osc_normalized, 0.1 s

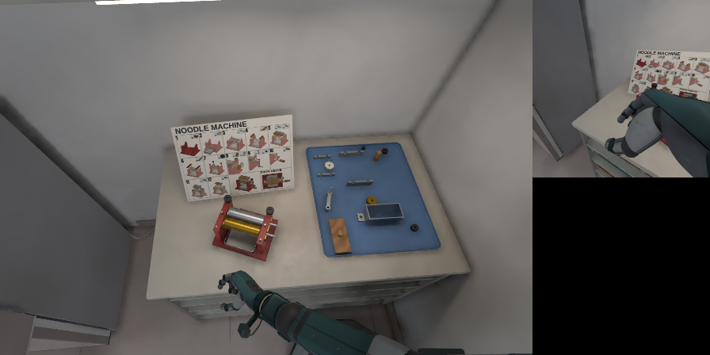R 487 -248 182, 64 15 -75, 26 -97 3, 21, tips 15 21 124, 15 72 126, 7 44 74. Base. Camera 372 -106 1012, 0 -53 -85, -100 -1 0

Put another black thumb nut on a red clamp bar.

[0.000, 0.000, 0.000, 0.000, 0.000, 0.000, 0.55, 0.000, 0.000, 0.000, 0.000, 0.000, 0.000, 0.000, 0.000, 0.000, 0.000, 0.000, -0.067]
